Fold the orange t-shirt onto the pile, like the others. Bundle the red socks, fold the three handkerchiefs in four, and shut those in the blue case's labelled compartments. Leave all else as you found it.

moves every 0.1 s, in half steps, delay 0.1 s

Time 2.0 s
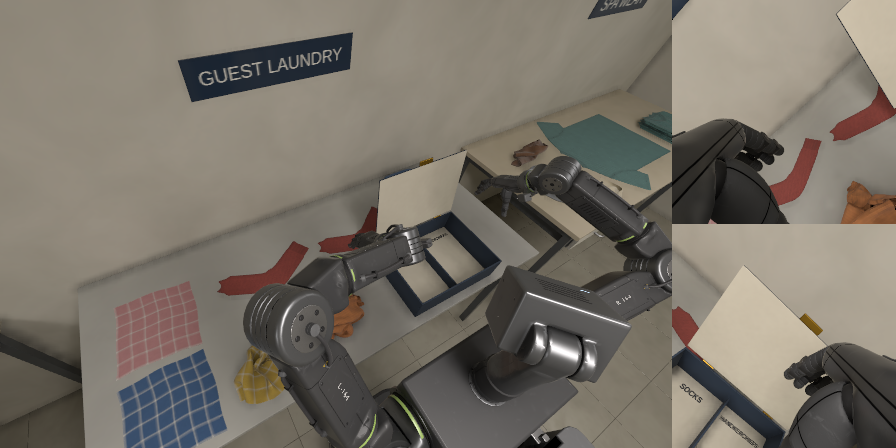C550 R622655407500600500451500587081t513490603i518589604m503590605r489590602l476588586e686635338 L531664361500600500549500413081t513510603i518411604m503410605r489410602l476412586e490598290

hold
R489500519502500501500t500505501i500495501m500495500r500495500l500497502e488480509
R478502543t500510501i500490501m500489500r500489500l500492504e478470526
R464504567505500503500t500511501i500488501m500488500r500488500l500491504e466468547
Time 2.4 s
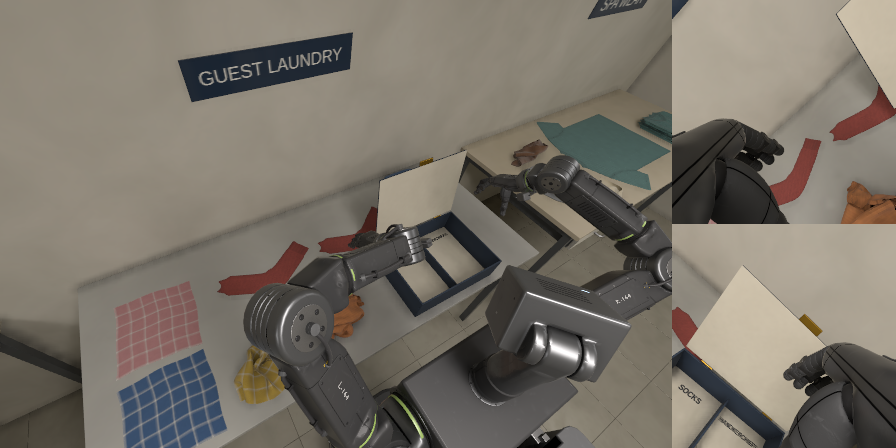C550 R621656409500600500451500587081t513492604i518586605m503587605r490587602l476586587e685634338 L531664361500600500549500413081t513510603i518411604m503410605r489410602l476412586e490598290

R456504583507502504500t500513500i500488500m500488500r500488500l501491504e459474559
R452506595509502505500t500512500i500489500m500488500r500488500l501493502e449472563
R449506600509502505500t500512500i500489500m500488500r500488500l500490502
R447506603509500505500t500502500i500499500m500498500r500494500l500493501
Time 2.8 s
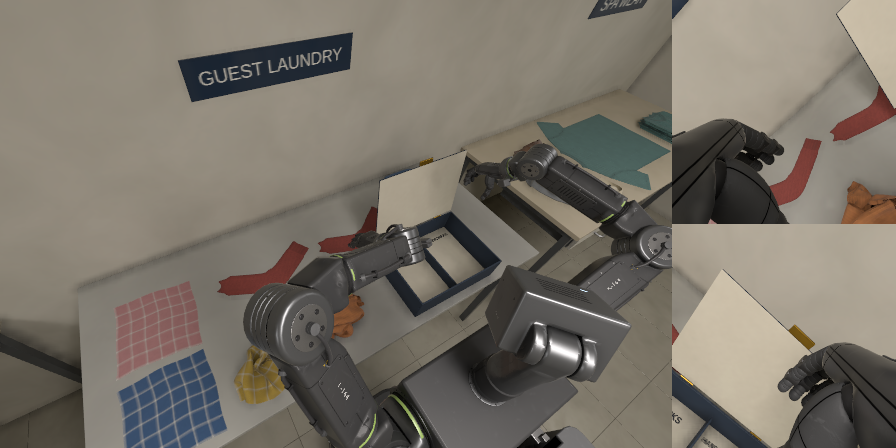C550 R613657426498600503451496587048t513509605i518569606m503570605r490570602l477574592e675626350 L531665361500600500549500413081t513510603i518411604m503410605r489410602l476412586e490598290

R445504602509500505500t501514498i500494499m500497499r500495500l500493500
R445504602510500506500t500501500i500497500m500498500r500498500l500499500
R447506603510502506500t500504500i500495500m500495500r500497500l500496500
R447508603511502504500m500495500
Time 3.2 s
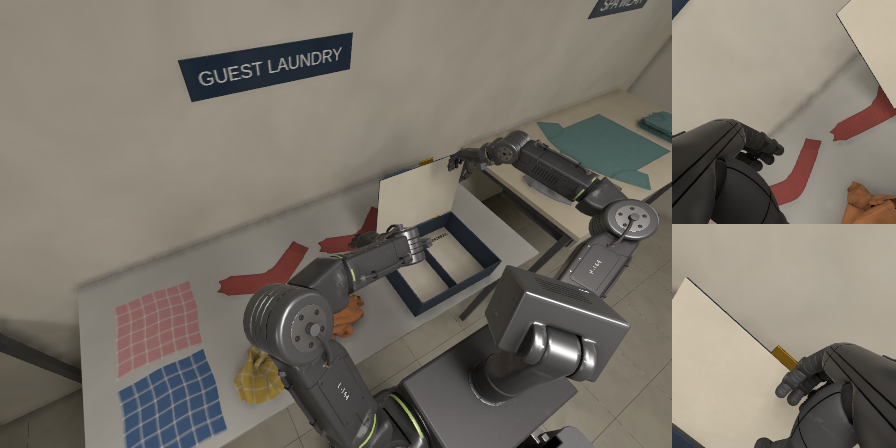C550 R605658443496600506451493587038t513516604i518565605m503567605r490566602l477568592e665621358 L531664361500600500550500413081t513510603i518411604m503410605r489410602l476412586e490598290

R449508600511502504500t501517497i500491499
R450510594t500501500i500499500
R454514584507500504500
R459520571505500503500
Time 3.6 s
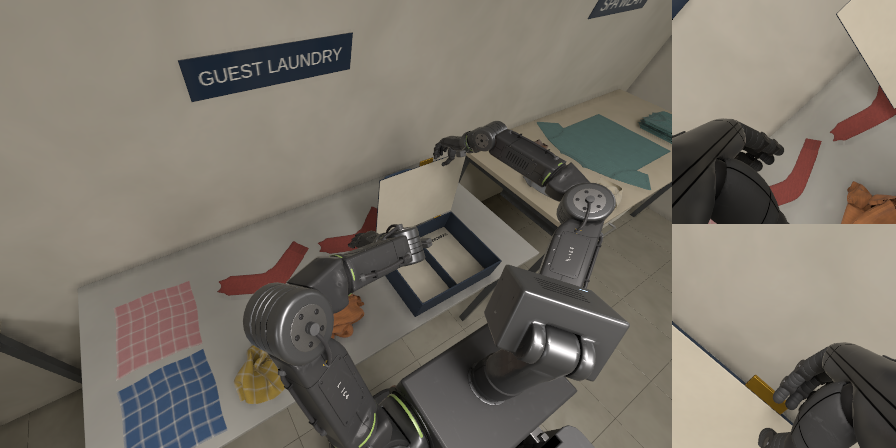C550 R595660462494599510452488587030t513520604i518561605m503563605r490564602l477565592e646622373 L531664361500600500550500413081t513510603i518411604m503410605r489410602l476412586e490598290

R464526558
R474530541
R484532523
R493534508
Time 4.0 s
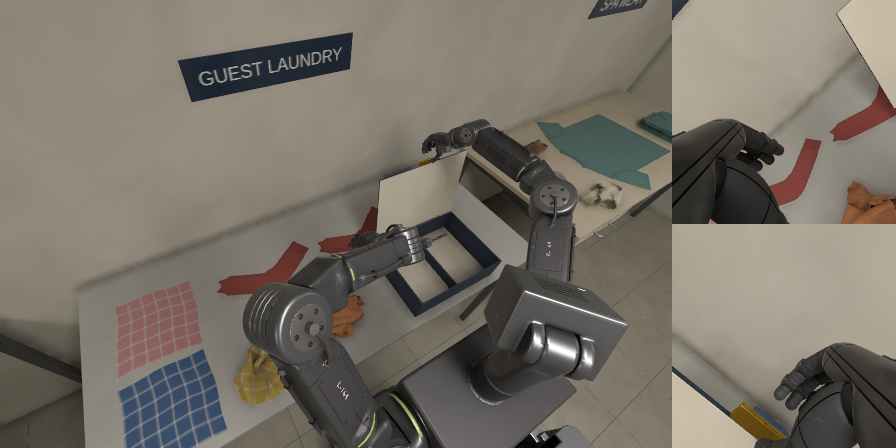C550 R591665471493599511452487587034t513516604i518563605m503563605r490564602l477565592e638626378 L531664361500600500550500413081t513510603i518411604m503410605r489410602l476412586e490598290

R497532498
R499528495
R500524496
R500516496
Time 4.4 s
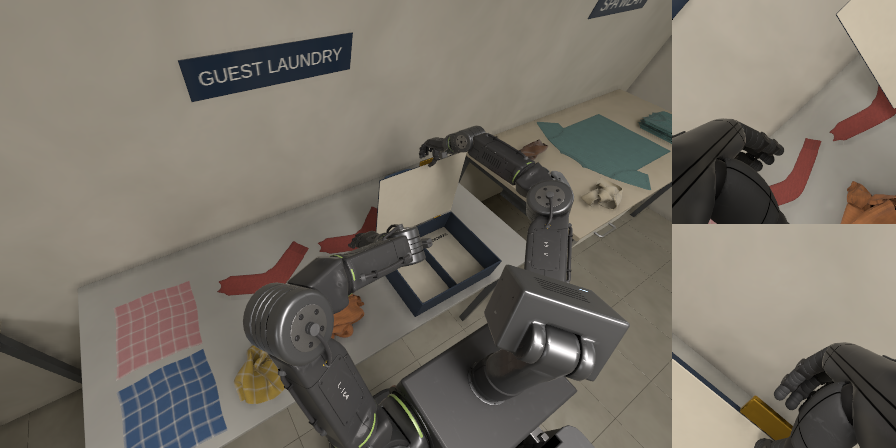C550 R590671472493599512452486587035t513516604i518563605m503563605r490564602l477565592e638629379 L531664361500600500549500413081t513510603i518411604m503410605r489410602l476412586e490598290

hold
hold
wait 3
R499496495
R498496492
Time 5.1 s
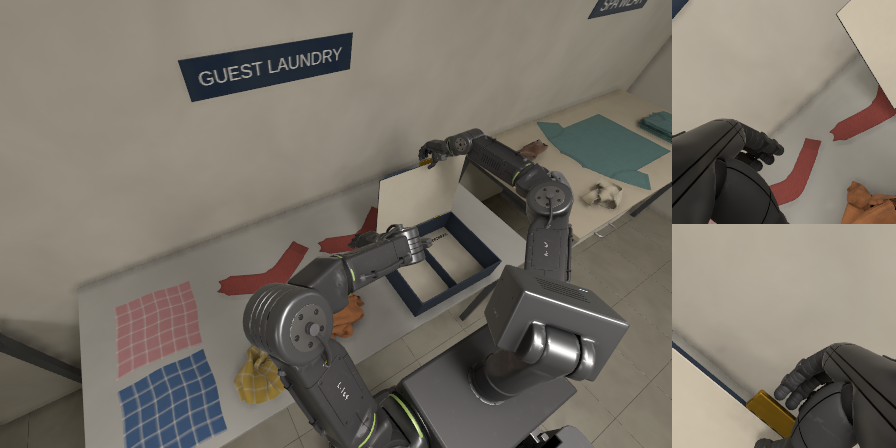C550 R590672472493599512452486587035t513516604i518563605m503563605r490564602l477565592e638629379 L531664361500600500549500413081t513510603i518411604m503410605r489410602l476412586e490598290

hold
hold
hold
R499496497i500499500r500499500
Rt500504500i500495500m500496500r500495500l500496500
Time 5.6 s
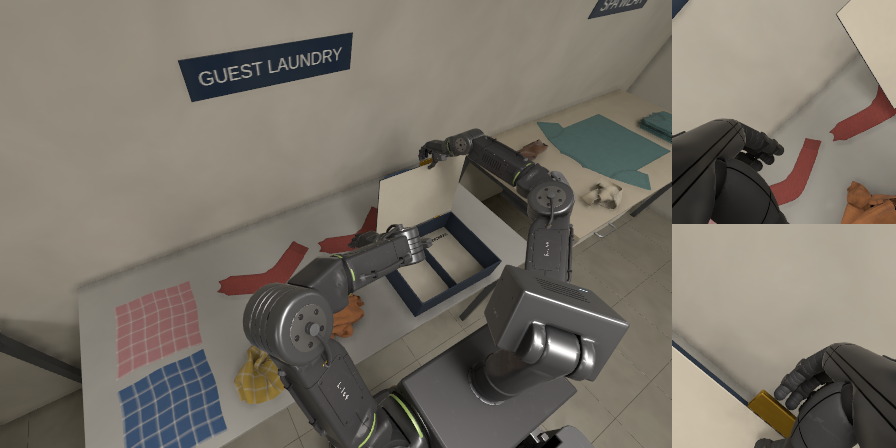C550 R590672471493599512452486587035t513516604i518563605m503563605r490564602l477565592e638629379 L531664361500600500549500413081t513510603i518411604m503410605r489410602l476412586e490598290

hold
R499496495t500504500i500495500m500496500r500495500l500496500
Rt500504500i500495500m500496500r500495500l500496500
Rt500504500i500495500m500496500r500495500l500496500
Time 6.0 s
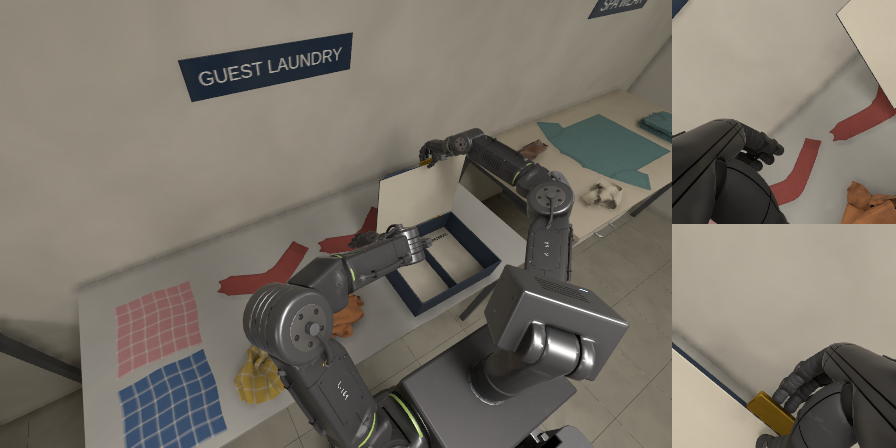C550 R590672471493599512452486587025t513520604i518557605m503558605r490558602l477561592e638629379 L531664361500600500549500413081t513510603i518411604m503410605r489410602l476412586e490598290

Rt500504500i500494500m500496500r500495500l500495500
Rt500504500i500494500m500496500r500495500l500495500
Rt500504500i500494500m500496500r500495500l500494500
Rt500504500i500494500m500496500r500495500l500494500
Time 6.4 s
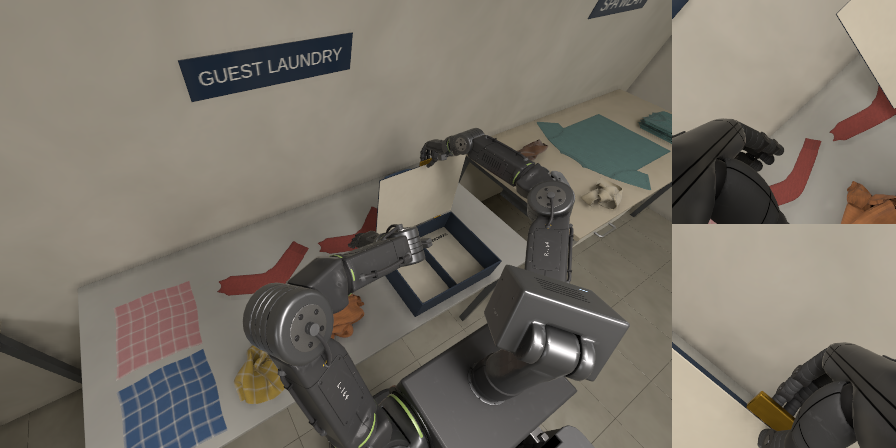C550 R590672471493599512452486587015t513525605i518550606m503553605r490552602l477555592e638629379 L531664361500600500549500413081t513510603i518411604m503410605r489410602l476412586e490598290

Rt500504500i500494500m500496500r500494500l500494500
Rt500505500i500493499m500496500r500494500l500494500
Rt500505500m500496500r500494500l500494500
Rt500503500i500498499m500496500r500495500l501495500
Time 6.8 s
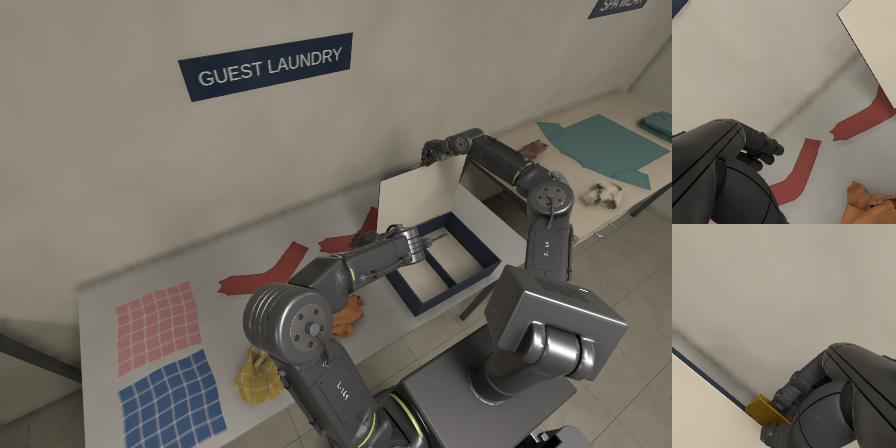C550 R590672471493599512452486587006t513528605i518545606m503549605r489546603l476548592e638629379 L531664361500600500549500413081t513510603i518411604m503410605r489410602l476412586e490598290

Rt500500499m500495500r500499499
Rm500495500l501499499
Rt500503499m500497500r500499499l500499499
Rt500509498i500498499m500501499
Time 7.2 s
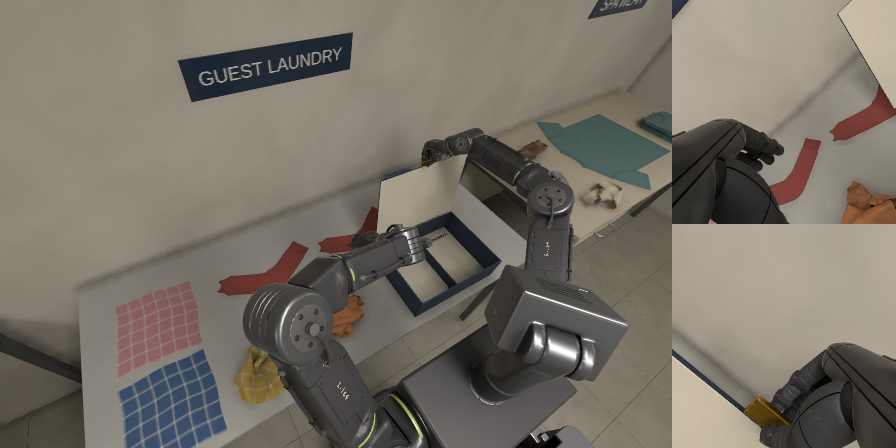C550 R590672471493599512452486587005t513527605i518544605m503544605r489545602l477545592e638629379 L531664361500600500549500413081t513510603i518411604m503410605r489410602l476412586e490598290

Rt501514497i499496499m500501499
Rt501514496i499495498m500499498r501498499
Ri499494498r501497499l501499500
Rt501511497m500497499r501496498
Rl502498500
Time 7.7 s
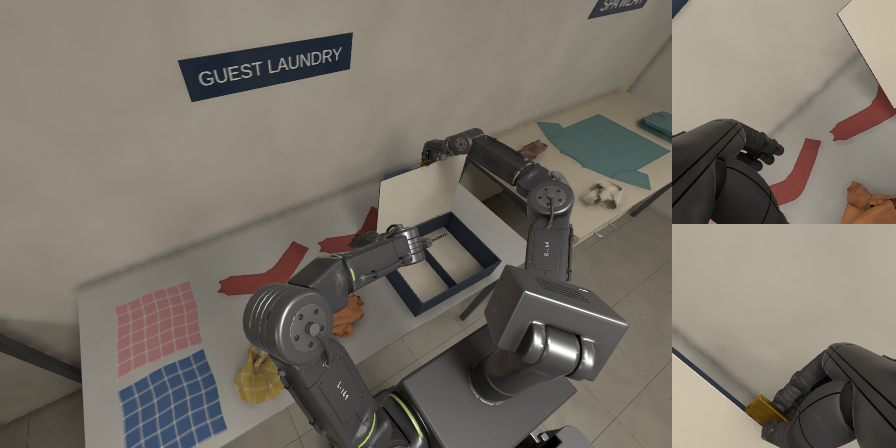C550 R590672471493599512452486587003t513529605i517544605m503545605r490545603l476546592e638629379 L531664361500600500549500413081t513510603i518411604m503410605r489410602l476412586e490598290

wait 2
R509496484503502502500
R517496471509502505500
R526494455512502507500
R531494446512500507500e564474458
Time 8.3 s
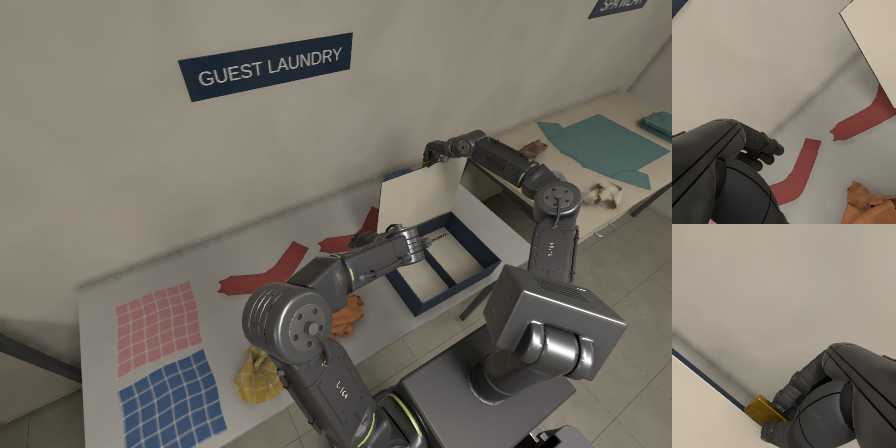C550 R592671468492598516453482586003t513529605i517544605m503545605r490545602l476546592e645627376 L531665361500600500549500413081t513510603i518411604m503410605r489410602l476412586e490598290

R536496438512500507500e568474451
R539498433514500508500
R541502425516500509500
R545506418517500510500
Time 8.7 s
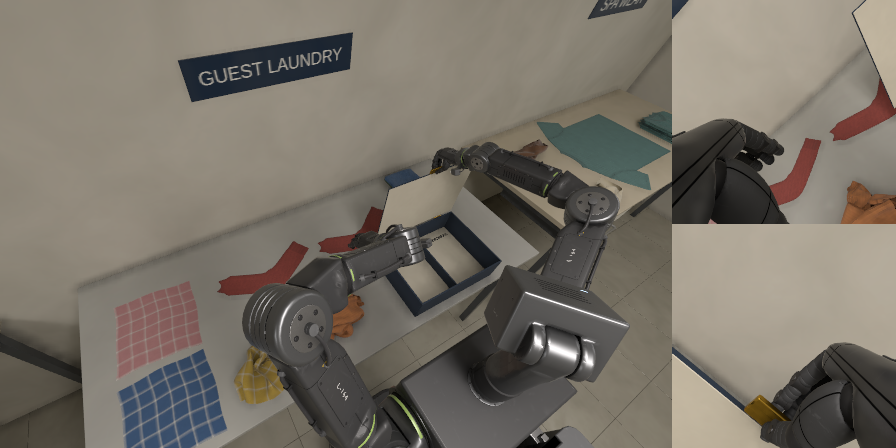C550 R598670457487596525454472584003t513529605i517544605m503545605r490545602l477545592e657622366 L531664361500600500549500413081t513510603i518411604m503410605r489410602l476412586e490598290

R547510414517500510500
R550516413517500510500
R550520413516502512500t499512496m500499499l500499499
R546524416516500512500
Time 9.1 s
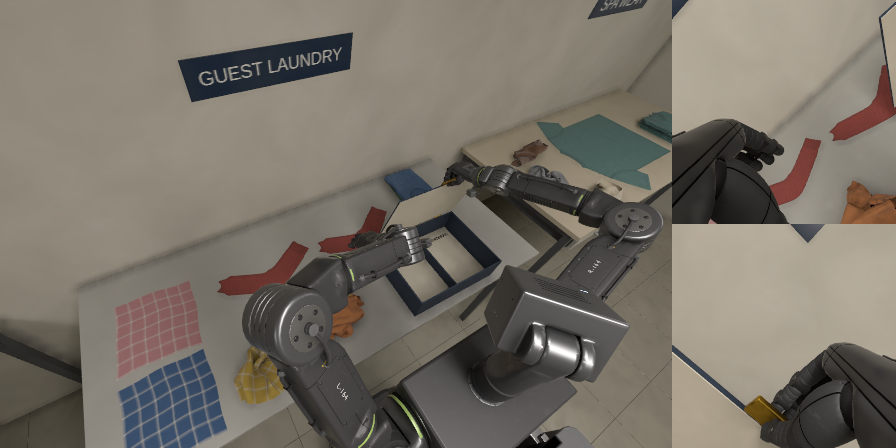C550 R607673443481591536456459580003t513529605i517544605m503545605r490544602l477544592e673625353 L531664361500600500549500413081t513510603i518411604m503410605r489410602l476412586e490598290

R541528417519500511500
R538532418520500509500
R538536418518500508500
R537540420517500510500
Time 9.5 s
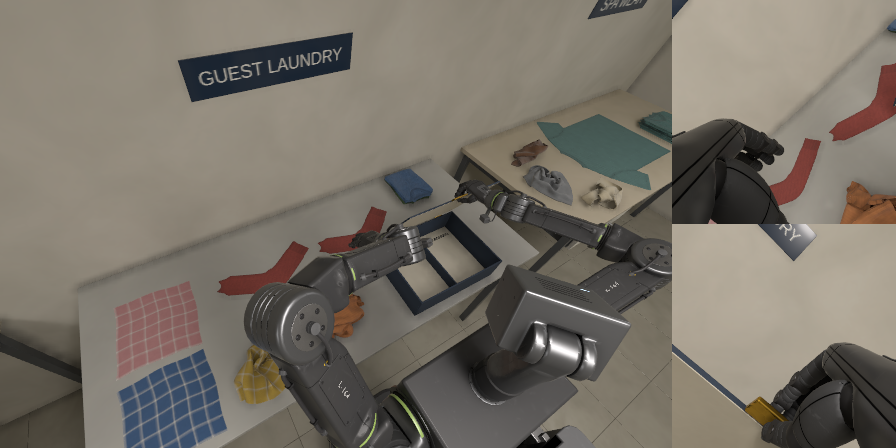C550 R613678431476586546459448575002t513529605i517544605m503545604r490544602l476544591e684637343 L532664361500600500549500413081t513510603i518411604m503410605r489410602l476412586e490598290

R537542424516500509500r500498499l500501500
R533542431516500509500
R527538442512500507500
R520530454510500506500
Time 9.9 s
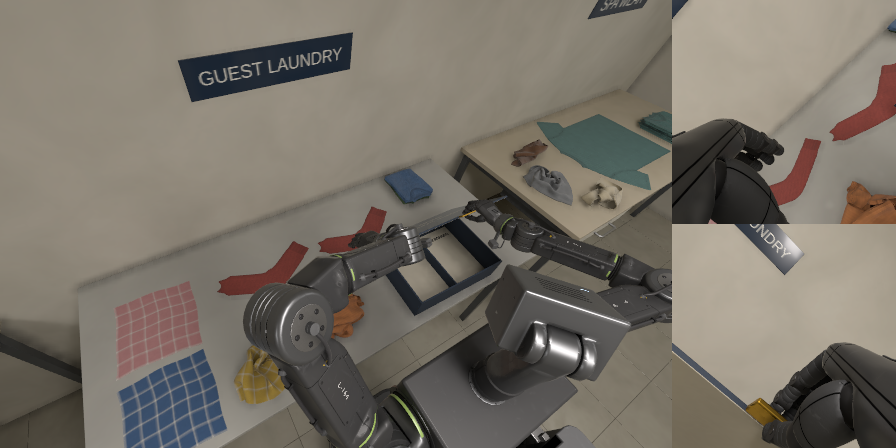C550 R620686418471578555463438569002t512529605i517544605m503545604r489544602l476545591e692649326 L531664361500600500549500413081t513510603i518411604m503410605r489410602l476412586e490598290

R511518469
hold
hold
R499498495500500500500
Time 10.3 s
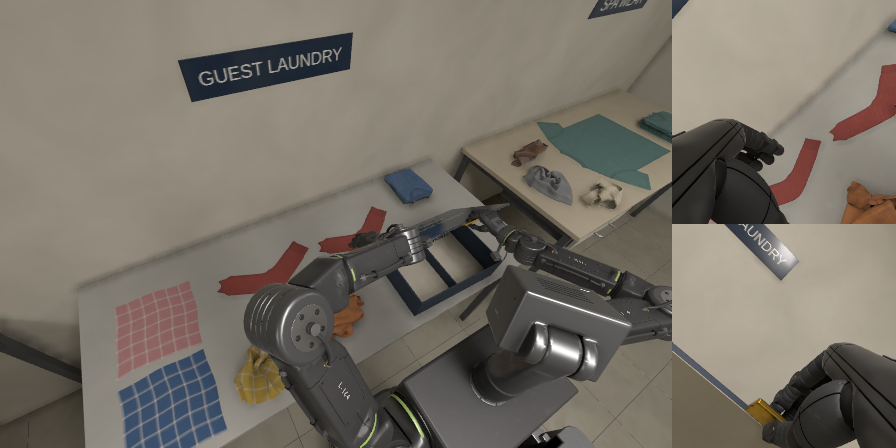C550 R621688415469576557464435567002t512529605i517544605m503545604r489544602l476545591e693653322 L531664361500600500549500413081t513510603i518411604m503410605r489410602l476412586e490598290

Rt502512496m500499500l501500500
hold
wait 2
R499494495 L498502496
Re498498499 L499508495e502510501
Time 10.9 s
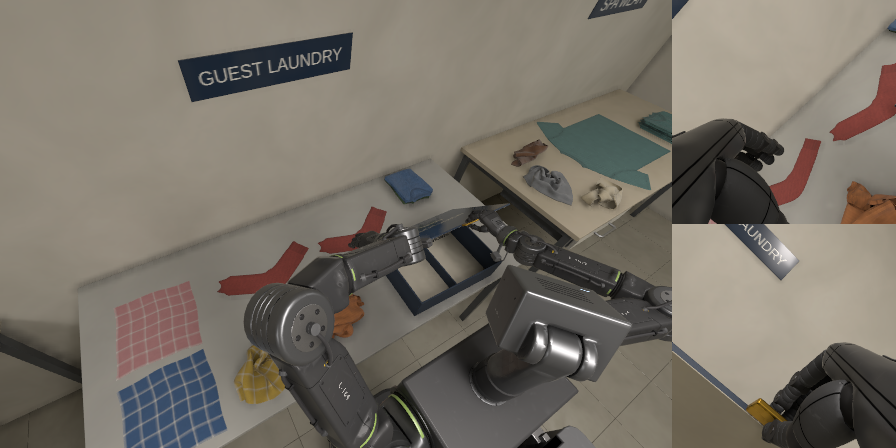C550 R621689415469576557464435567002t512529605i517544605m503545605r489544602l477545591e693654322 L531664361500600500549500413081t513510603i518411604m503410605r489410602l476412586e490598290

Re499502497 L499516495e502518501
Re498504496 L499524495e502528501
Re498506496 L499530495e501534503
Re496506495 L498536496e501540503
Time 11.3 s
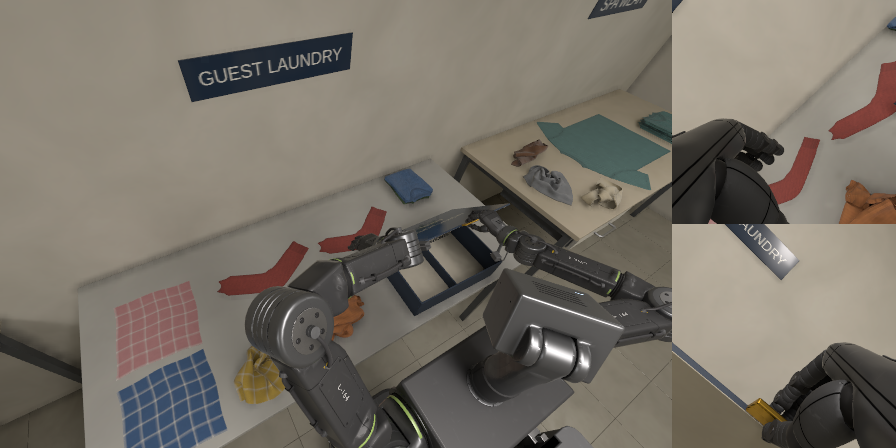C550 R621688415469576557464436567002t512529605i517544605m503545605r489544602l477545591e693654321 L531668361500600500549500413081t513510603i518411604m503410605r489410602l476412586e490601290

Re494508494 L499542497e501544503
Re493508492 L499546497e503548502
Re492508491 L500548496e502550501
Re492508491 L499548495e502552501
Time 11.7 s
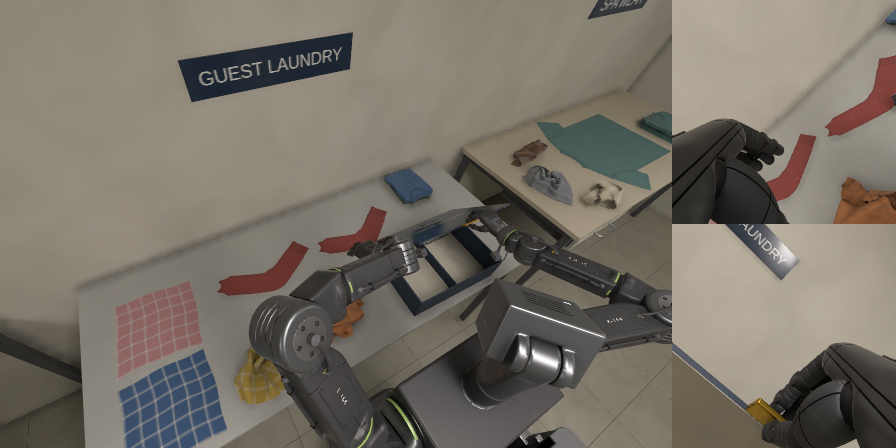C550 R621688415469577557464436567002t512529605i517544605m503545605r489544602l477545591e692655320 L531677362500600500549500413081t513510603i518411604m503410605r489410602l476412586e490611290

Re490506490 L499548495e501552503
Re489506491 L499548495e501550503
Re487506490 L499546495e501546503
R499496497e489506491 L498540496e502542501
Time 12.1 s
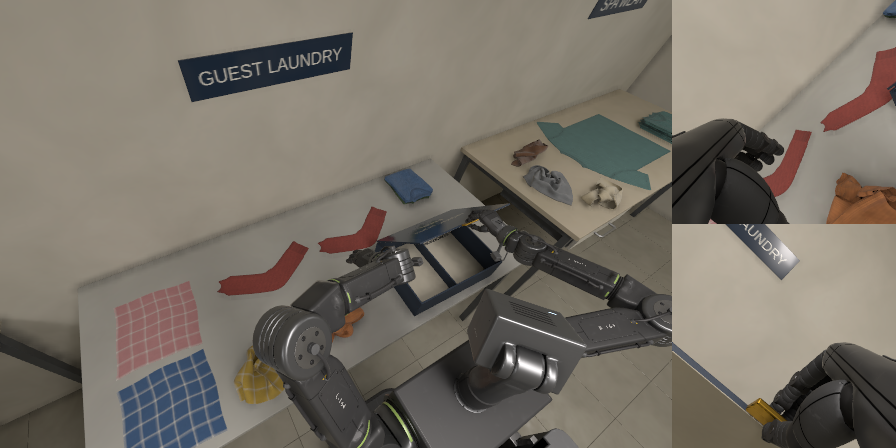C550 R621688415470577557464436567002t512529605i517544605m503545605r489544602l477545591e691656318 L531684361500600500550500413081t513510603i518411604m503410605r489410602l476412586e490617290

Re489504491 L498534496e502536501
Re491504492 L499528497e502530501
L500522496e501522503
R500498496 L500514496e501514503
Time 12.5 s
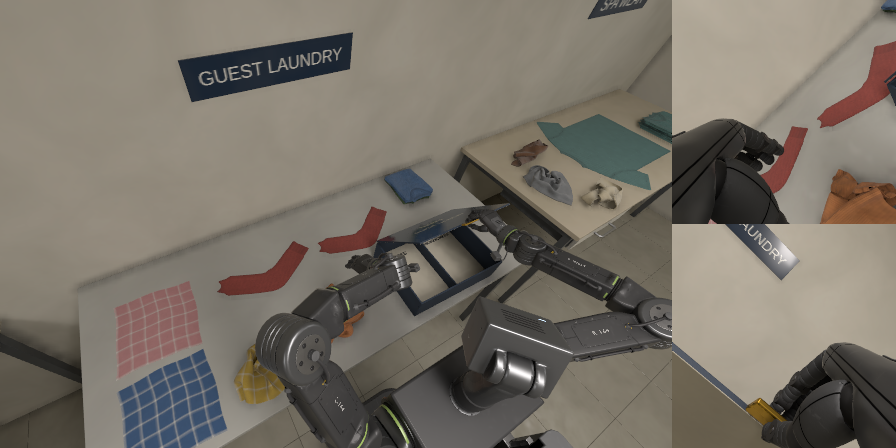C550 R621688415469577557464436567002t513529605i517544605m503545605r489544602l477545591e689657317 L531691361500600500549500413081t513510603i518411604m503410605r489410602l476412586e490624290

hold
hold
hold
R505508484503498502500m501500500
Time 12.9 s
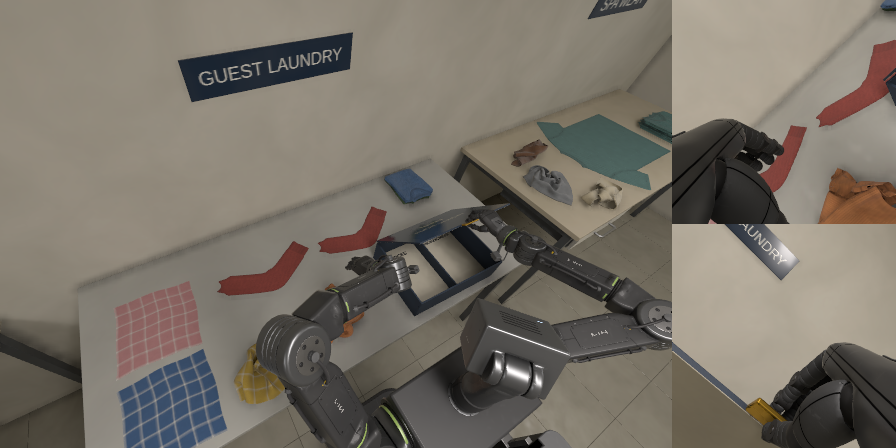C550 R621688415469576557464436567002t513529605i517544605m503545605r489544602l477545591e688657316 L531692361500600500549500413081t513510603i518411604m503410605r489410602l476412586e490626290

R512520472504498505500
R520534458508498507500
R525546452509498508500
R528556447511498509500
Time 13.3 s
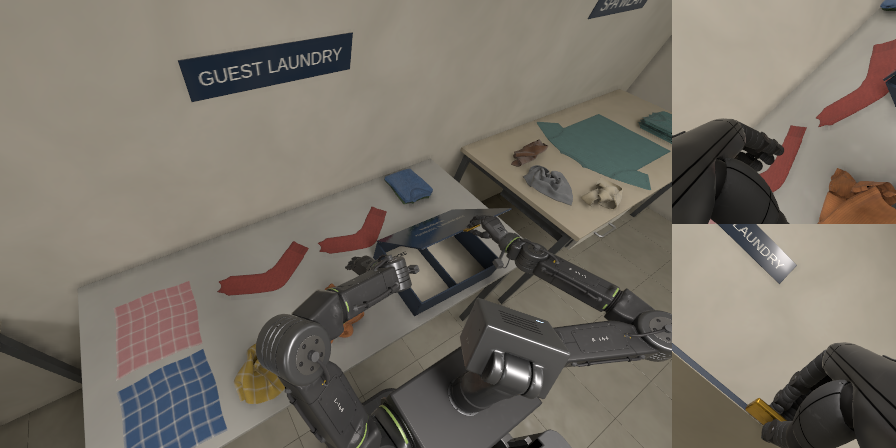C550 R624693411467574559465432565003t513529605i517544605m504545605r489544602l477545591e691664312 L531692361500600500549500413081t513510603i518411604m503410605r489410602l476412586e490626290

R529564445511498509500
R528570444513498510500
R526576448513498510500
R525578452513496510500
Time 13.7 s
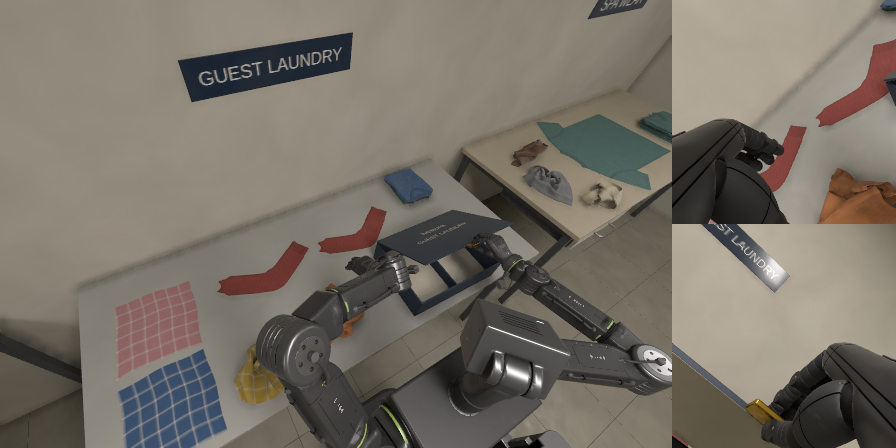C550 R628704402462566565469425558003t513529605i517544605m504545605r489544602l477545591e693685300 L531692361500600500549500413081t513510603i518411604m503410605r489410602l476412586e490626290

R522578457511496509500
R516566465508496507500
R508552474504496505500e480540467
R505538480502496504500e495500481
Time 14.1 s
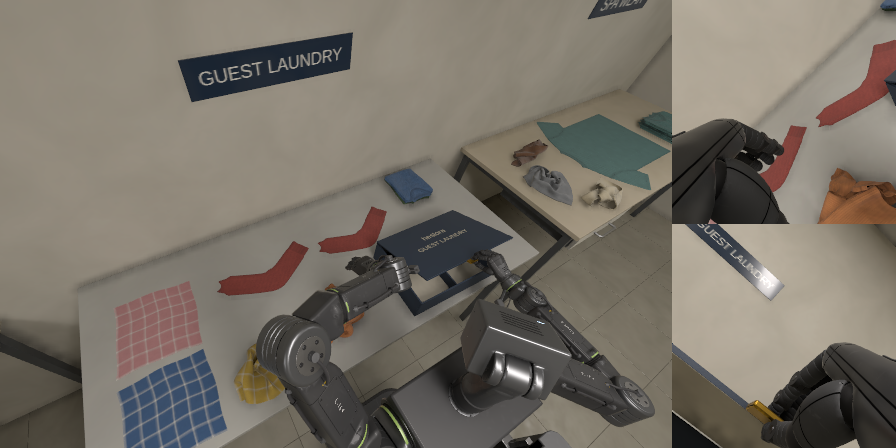C550 R632717396457559568472419552003t513529605i517544605m504545605r489544601l477545591e688706288 L531692361500600500549500413081t513510603i518411604m503410605r489410602l476412586e490626290

R506532485505498503500e502484492
R508532486505502503500e501486494
R509542484507500504500e500494496
R511556481509498505500t502512496m499500500r500501500e500498500
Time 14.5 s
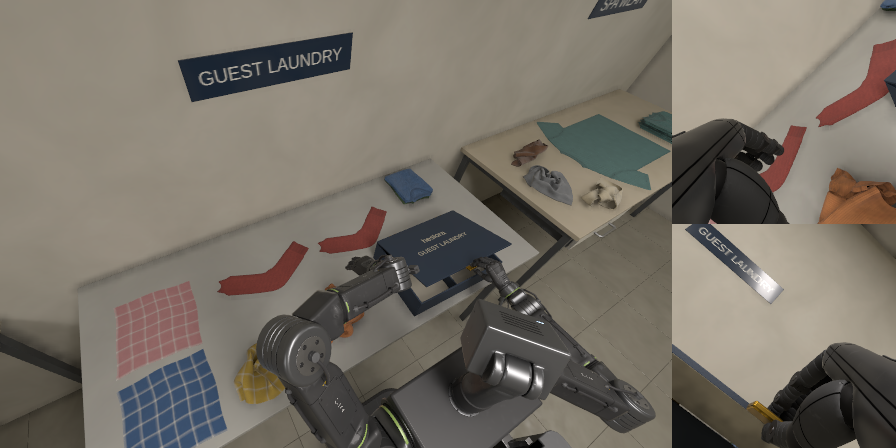C550 R633723394455556570473417549003t513529605i517544605m504545605r489543601l477545591e687707285 L531692361500600500549500413081t513510603i518411604m503410605r489410602l476412586e490626290

R509568480510498506500e503498511
R510574483509498508500e504504516
R508568486509498508500e503512518
R504558489509498505500e500520516
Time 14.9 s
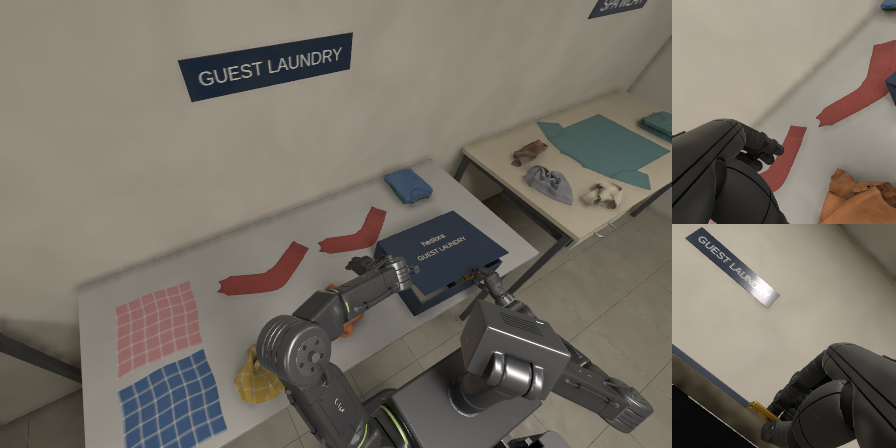C550 R634737391451548573477412543003t513529605i517544605m503546605r489545601l477545591e687708287 L531692361500600500549500413081t513510603i518411604m503410605r489410602l476412586e490626290

R503548490507498504500
R502540492505498503500
R503532495503498502500e492526507
R502526497502498501500e485534494
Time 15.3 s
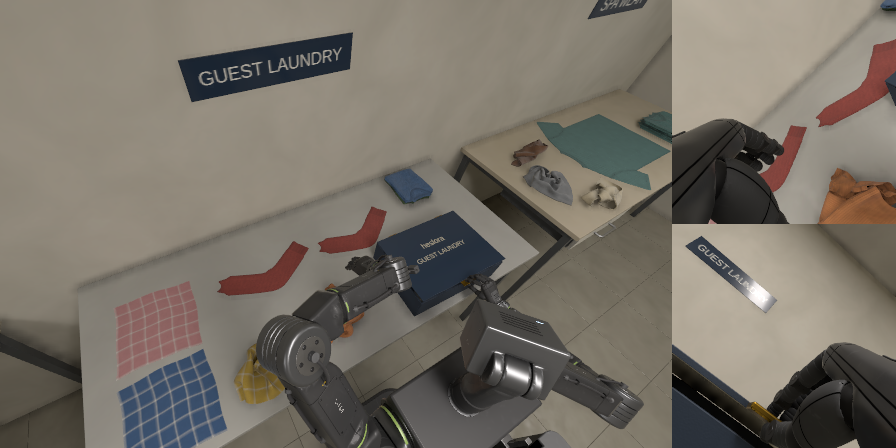C550 R635745390450543575479410538004t513529605i517544605m503546605r489545601l477545591e686712289 L531692361500600500549500413081t513510603i518411604m503410605r489410602l476412586e490626290

R500516496
R500508496500500500500 L499498497
hold
hold
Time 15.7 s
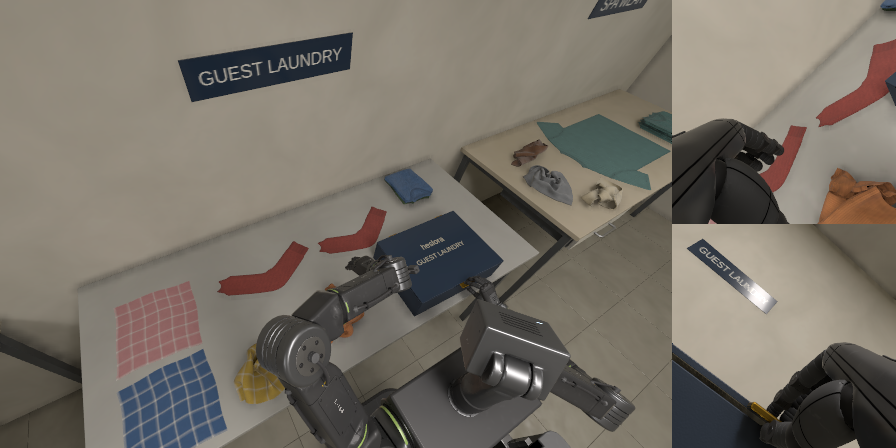C550 R635747390449542575480410537004t513528605i517544605m503546605r489545601l477545591e684716288 L531692361500600500549500413081t513510603i518411604m503410605r489410602l476412586e490626290

hold
R499500497t500508498i500497499
Rt500501500i500499500
Rt500499500i500501500m500501500r500501500l500501500
Rt500499500i500502500m500502500r500502500l500502500e496504495
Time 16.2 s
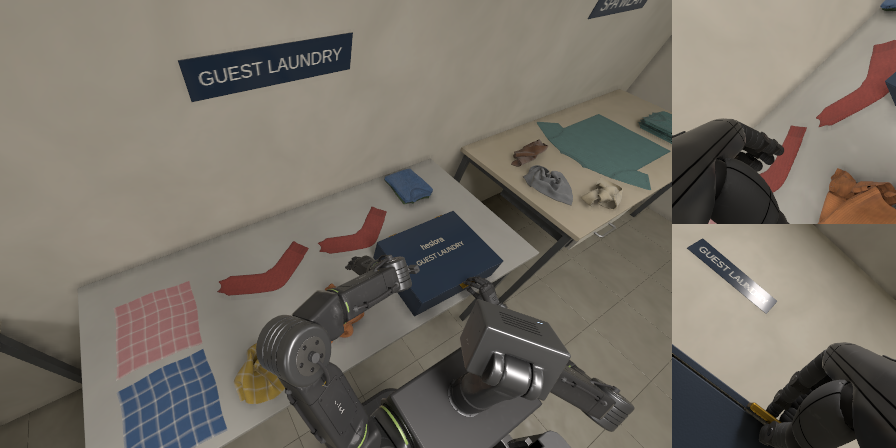C550 R635747390449543575480410538006t513527606i517544605m503546605r489545601l477545591e684716288 L531692361500600500549500413081t513510603i518411604m503410605r489410602l476412586e490626290

Rt500499499i500503500m500503500r500503500l500503500
R500498496t500499499i500503500m500504500r500504500l500503500
R505498487t500495499i500509500m500508500r500508500l500509500
R511494477t500489499i500514500m500512500r500512501l500513500e504478489
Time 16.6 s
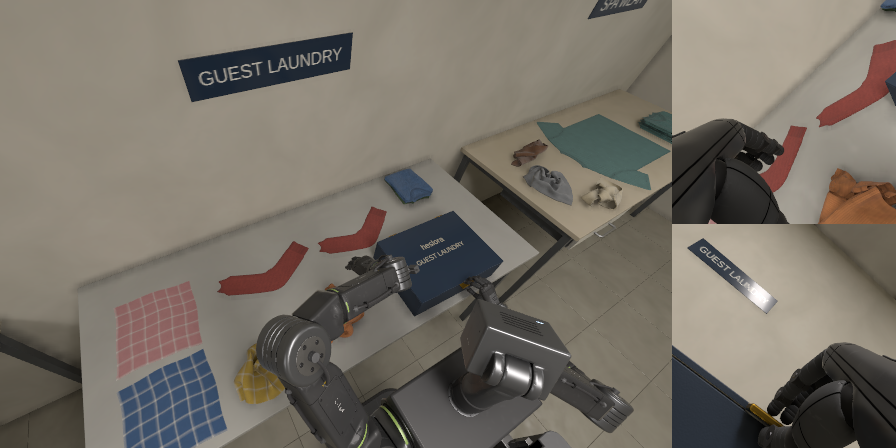C550 R635747390449543575479410538011t513525605i517547605m503549605r489548601l477548591e684717287 L531692361500600500549500413081t513510603i518411604m503410605r489410602l476412586e490626290

R517492466t500487499i500517500m500515500r500516501l498516501e509462484
R520492461t500491500r500511500l500512500e511456485
R514494471t500496500r500508500l500508500e508468491
Rr500503500e505484496
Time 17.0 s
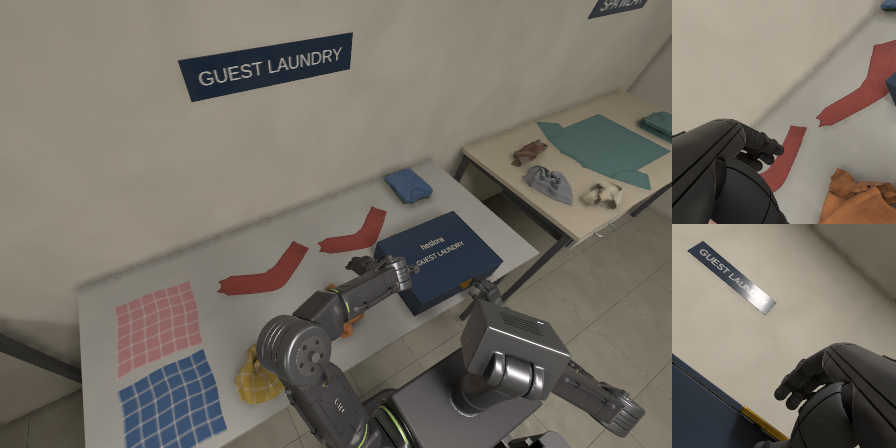C550 R638746384449543575479410538039t513513604i517564605m503564605r489564602l476565592e685712284 L531692361500600500549500413081t513510603i518411604m503410605r489410602l476412586e490626290

Rt500501500
hold
R499498497
hold
R499490497e500492500 L498492496e500492500
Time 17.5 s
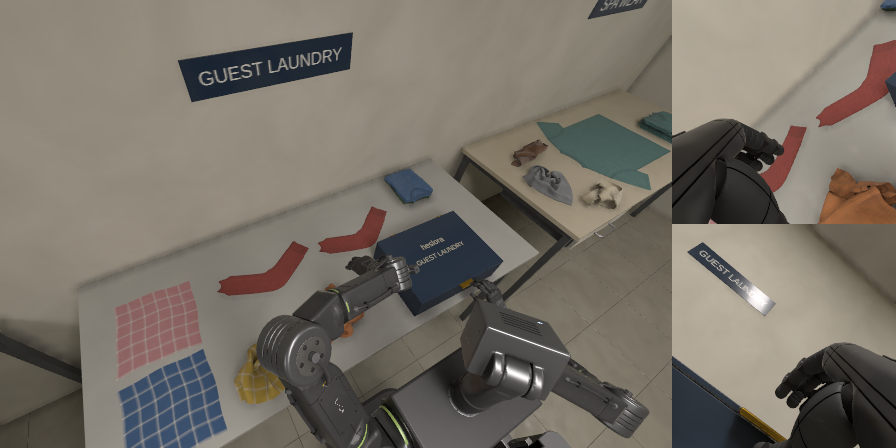C550 R639746383449543575479410538040t513513604i517565605m503565605r489566602l477567592e686709284 L531692361500600500549500413081t513510603i518411604m503410605r489410602l476412586e490626290

R499478497e499480502 L499478497e500478500
R499462497e499464502 L499462497e500462500
R499448497e500452500 L499448497e500452500
R499438497e501444498 L499438497e499448497
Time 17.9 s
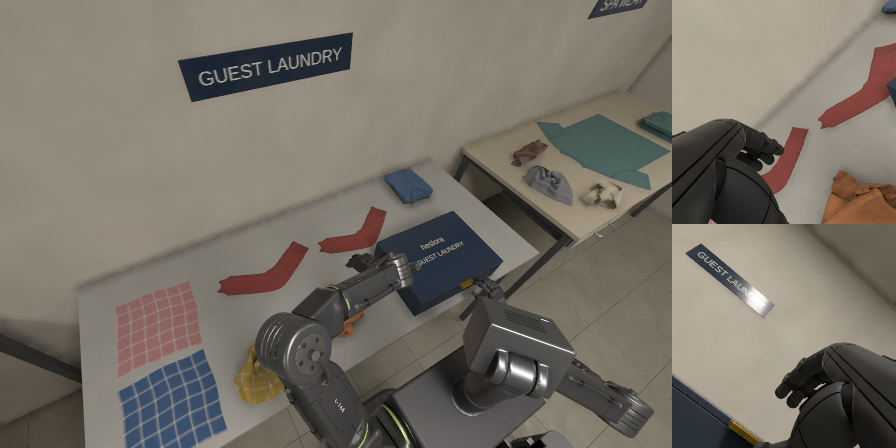C550 R639741383449543575479410538039t513513604i517565605m503565605r489566602l477567592e686704284 L531686361500600500549500413081t513510603i518411604m503410605r489410602l476412586e490621290

R499440497e501446498 L499440497e499448497
R499446497e500448500 L499446497e500450500
R498446499e500450500 L497448498e500450500
R498446499e502450501 L497448498e500448500
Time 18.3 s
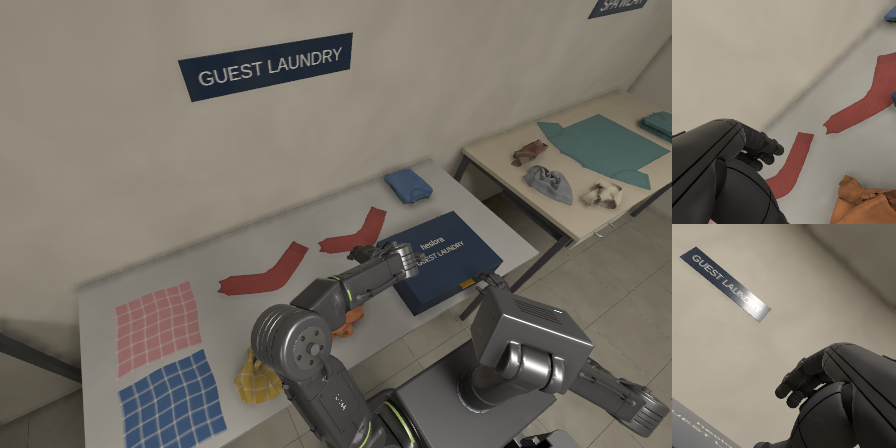C550 R639730383449543575479410538039t513513604i517565605m503565605r489566602l477567592e686694283 L532676361500600500549500413081t513510603i518411604m503410605r489410602l476412586e490612290

R498448499e499450502 L497448498e500448500
R499448497e499448502 L499448497e500448500
R499450497e499450502 L499450497e502448501
R499448497e500450500 L499450497e502448501
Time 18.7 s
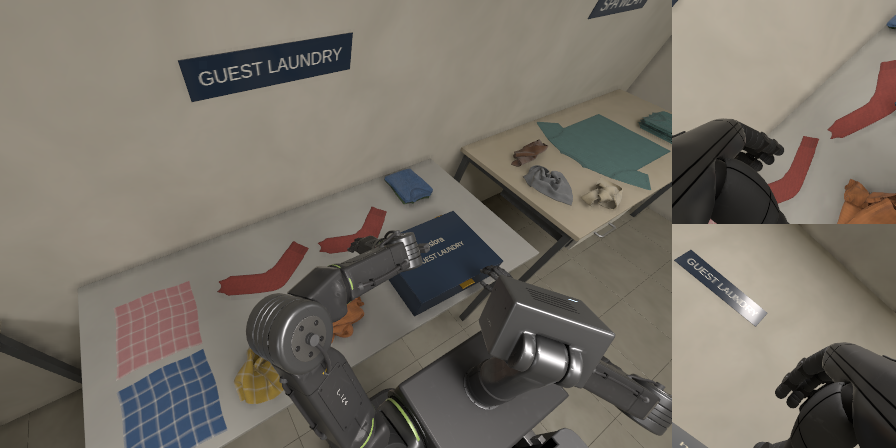C550 R639721383449543575479410538039t513513604i517565605m503565605r489566602l477567592e686685283 L531667361500600500549500413081t513510603i518411604m503410605r489410602l476412586e490603290

R499450497e499450502 L499452497e502448501
R499458497e500454504 L499458497e500450504
R499472497e500468504 L498472496e500464504
hold
